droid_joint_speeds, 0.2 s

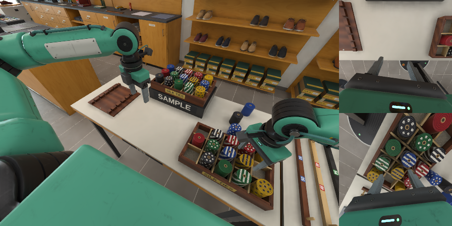R joints 100 42 -98 131 -85 84 136, 411 -138 136, -1 0 -100, 75 66 -1, 70. L joints 122 69 -107 127 107 -94 42, 430 319 235, 1 0 -100, -26 -97 0, 70. Torso joints 613. Base. Camera 125 35 563, 61 29 -74, 43 -90 0

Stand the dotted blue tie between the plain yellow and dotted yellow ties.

[-0.02, -0.25, -0.02, -0.74, 0.06, 0.00, -0.61, 0.37, 0.00, 0.01, 0.00, 0.01, 0.00, 0.00, 0.00, 0.37, 0.001, 0.000, 0.000, 0.00]
